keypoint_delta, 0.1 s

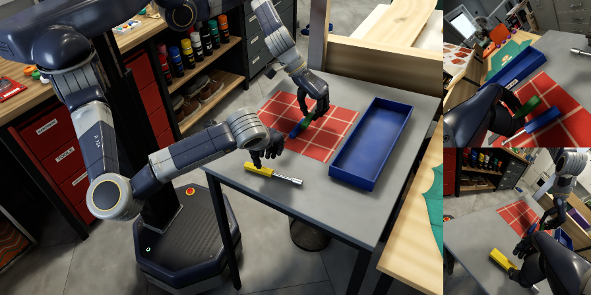R 24 632 617, 0 100 0, 39 0 92, 27, tips 15 26 124, 21 68 125, 4 68 126, -13 68 122, -28 70 109. L 191 635 792, 0 100 0, -79 0 62, 14, tips 15 -33 124, 21 -62 126, 4 -61 126, -13 -54 121, -27 -57 109. Base. Camera 691, -9 68 73, 99 13 0

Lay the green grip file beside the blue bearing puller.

R500500500498500496502500504t500500500i500500500m500500500r500500500l500500500 L497512487512500491488499505t502473489i499518494m500510496r500500500l500500500 B500500500
